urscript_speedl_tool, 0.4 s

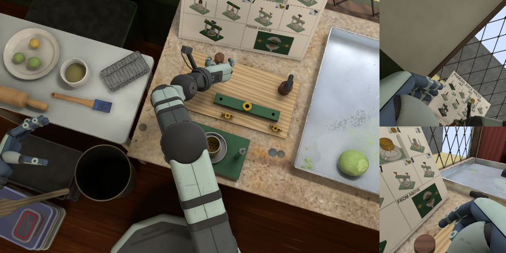R 92 970 422, 5 71 70, 100 -1 -6, 31, tips 13 9 105, 13 69 106, 5 36 62, -8 34 55. L -316 744 138, 98 -5 19, 19 -12 -97, 81, tips 13 10 103, 18 -89 104, 3 -89 105, -11 -90 102. Base. Camera 1093, 0 98 22, 100 0 0

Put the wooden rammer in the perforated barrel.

speedl(in_tool([-0.008, -0.001, 0.032, 0.03, -0.01, 0.00]), a=5) # right
rq_move(158) # right
set_thumb([0.000, 0.006, 0.000]) # right
set_index([0.001, -0.003, 0.000]) # right
set_middle([0.000, -0.001, -0.005]) # right
set_ring([0.000, 0.001, -0.005]) # right
speedl(in_tool([0.000, 0.000, 0.000, 0.00, 0.00, 0.00]), a=5) # left
rq_move(0) # left
set_thumb([0.000, 0.000, 0.000]) # left
set_index([0.000, 0.000, 0.000]) # left
set_middle([0.000, 0.000, 0.000]) # left
set_ring([0.000, 0.000, 0.000]) # left
set_base([0.000, 0.000, 0.000])
